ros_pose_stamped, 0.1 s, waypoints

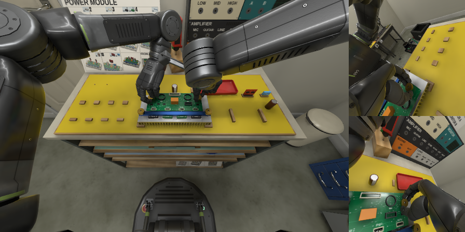R 482 -93 77, 0 0 -100, 86 -52 0, 18, tips 15 30 124, 24 63 126, 6 64 126, -10 43 56, -22 41 51. L 484 91 75, -1 0 -100, 86 -51 -1, 18, tips 14 -29 124, 24 -63 125, 6 -62 125, -10 -43 56, -22 -42 51. Base. Head 0 45. Camera 181 -1 410, 54 0 -84, 0 -100 0
right_pose: {position: {x: 0.4817, y: -0.0932, z: 0.0765}, orientation: {x: -0.871, y: -0.491, z: 0.000, w: 0.003}}
right_gripper: {position: 0.0184}
right_thumb: {thumb_x: 0.0150, thumb_y: 0.0303, thumb_z: 0.1244}
right_index: {index_x: 0.0241, index_y: 0.0632, index_z: 0.1255}
right_middle: {middle_x: 0.0065, middle_y: 0.0641, middle_z: 0.1262}
right_ring: {ring_x: -0.0102, ring_y: 0.0426, ring_z: 0.0563}
right_little: {little_x: -0.0218, little_y: 0.0413, little_z: 0.0508}
left_pose: {position: {x: 0.4838, y: 0.0907, z: 0.0750}, orientation: {x: -0.870, y: -0.493, z: 0.002, w: 0.003}}
left_gripper: {position: 0.0182}
left_thumb: {thumb_x: 0.0139, thumb_y: -0.0292, thumb_z: 0.1237}
left_index: {index_x: 0.0236, index_y: -0.0625, index_z: 0.1250}
left_middle: {middle_x: 0.0055, middle_y: -0.0623, middle_z: 0.1250}
left_ring: {ring_x: -0.0105, ring_y: -0.0426, ring_z: 0.0557}
left_little: {little_x: -0.0222, little_y: -0.0420, little_z: 0.0507}
base: {forward: 0.0000, left: 0.0000, turn_left: 0.000}
head: {pan: 0.000, tilt: 0.785}

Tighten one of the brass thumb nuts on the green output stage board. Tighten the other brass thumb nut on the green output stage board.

right_pose: {position: {x: 0.4818, y: -0.0926, z: 0.0779}, orientation: {x: -0.771, y: -0.637, z: 0.002, w: 0.003}}
right_gripper: {position: 0.0256}
right_thumb: {thumb_x: 0.0149, thumb_y: 0.0259, thumb_z: 0.1243}
right_index: {index_x: 0.0237, index_y: 0.0672, index_z: 0.1255}
right_middle: {middle_x: 0.0064, middle_y: 0.0680, middle_z: 0.1262}
right_ring: {ring_x: -0.0106, ring_y: 0.0422, ring_z: 0.0560}
right_little: {little_x: -0.0214, little_y: 0.0413, little_z: 0.0507}
left_pose: {position: {x: 0.4840, y: 0.0917, z: 0.0766}, orientation: {x: -0.769, y: -0.640, z: 0.001, w: 0.002}}
left_gripper: {position: 0.0248}
left_thumb: {thumb_x: 0.0138, thumb_y: -0.0262, thumb_z: 0.1237}
left_index: {index_x: 0.0237, index_y: -0.0652, index_z: 0.1250}
left_middle: {middle_x: 0.0055, middle_y: -0.0651, middle_z: 0.1251}
left_ring: {ring_x: -0.0107, ring_y: -0.0429, ring_z: 0.0555}
left_little: {little_x: -0.0217, little_y: -0.0420, little_z: 0.0506}
base: {forward: -0.0001, left: 0.0002, turn_left: 0.001}
head: {pan: -0.012, tilt: 0.779}
